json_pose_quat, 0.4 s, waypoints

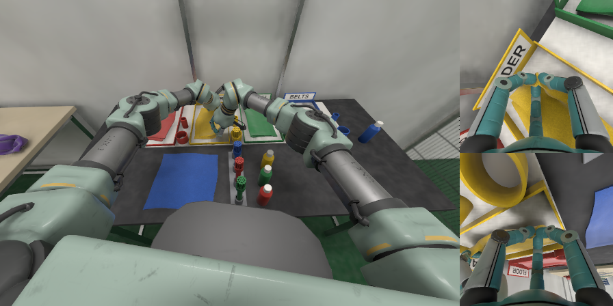R 612 142 870, 10 34 -93, -67 71 19, 1, tips 0 -11 144, 6 4 142, -4 6 141. L 815 183 871, 68 -13 -73, -28 -96 -9, 4, tips 0 12 144, 8 -4 143, -8 -6 142. Base. Head 8 52. Camera 102 12 1384, 60 9 -79, 14 -99 0
{"right": {"position": [0.612, 0.142, 0.870], "rotation": [0.108, -0.349, 0.919, 0.145], "gripper": 0.001, "thumb": [0.000, -0.011, 0.144], "index": [0.006, 0.004, 0.142], "middle": [-0.004, 0.006, 0.141]}, "left": {"position": [0.815, 0.183, 0.871], "rotation": [0.012, 0.917, -0.148, 0.371], "gripper": 0.004, "thumb": [0.000, 0.012, 0.144], "index": [0.008, -0.004, 0.143], "middle": [-0.008, -0.006, 0.142]}, "base": [0.000, 0.000, 0.000], "head": [0.141, 0.908]}

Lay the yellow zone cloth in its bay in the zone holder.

{"right": {"position": [0.614, 0.131, 0.855], "rotation": [0.093, -0.349, 0.921, 0.148], "gripper": 0.004, "thumb": [0.000, 0.006, 0.135], "index": [-0.012, -0.007, 0.129], "middle": [0.009, -0.005, 0.131]}, "left": {"position": [0.818, 0.172, 0.856], "rotation": [0.015, 0.915, -0.147, 0.375], "gripper": 0.003, "thumb": [0.000, -0.005, 0.135], "index": [-0.011, 0.007, 0.129], "middle": [0.009, 0.005, 0.130]}}
